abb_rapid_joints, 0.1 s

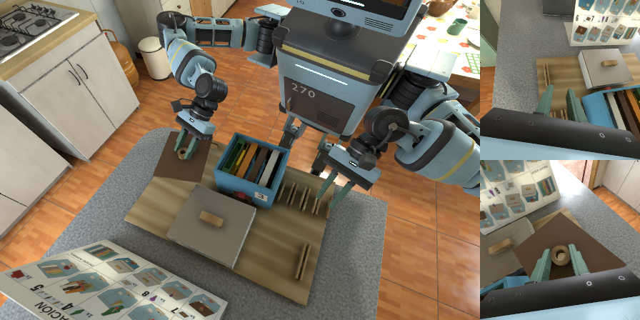R joints 123 51 -100 121 -127 77 82, 550 -229 156, 70 -8 -71, -9 -100 2, 34. L joints 109 53 -70 133 64 -91 -111, 473 193 211, 66 -9 -74, -13 -99 0, 26. Torso joints 466. Base. Camera 780 165 743, -43 -33 -84, -58 81 -2
T_ROB_R: MoveAbsJ [122.7,50.6,-100.3,121.4,-126.8,77.3,81.5], vmax, fine, tool0;
T_ROB_R: g_MoveTo 34.3;
T_ROB_L: MoveAbsJ [109.0,52.7,-69.9,132.9,64.3,-90.7,-111.3], vmax, fine, tool0;
T_ROB_L: g_MoveTo 25.8;
Set_torso [466.3];
Set_base [0.0,0.0,0.0];

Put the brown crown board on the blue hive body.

T_ROB_R: MoveAbsJ [125.5,52.6,-97.1,123.4,-120.8,74.1,72.5], vmax, fine, tool0;
T_ROB_R: g_MoveTo 24.3;
T_ROB_L: MoveAbsJ [109.1,52.8,-69.8,132.9,64.3,-90.8,-111.3], vmax, fine, tool0;
